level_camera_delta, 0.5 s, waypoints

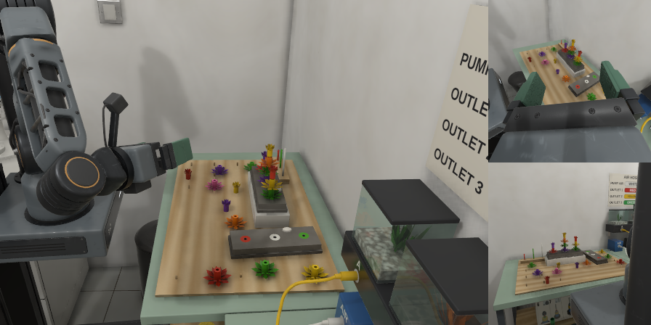R -137 299 621, 50 13 86, 84 -31 -44, 94. Base. Camera 613, 1 45 89, 100 -3 0

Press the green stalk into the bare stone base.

R534512574455461466434 B500500500
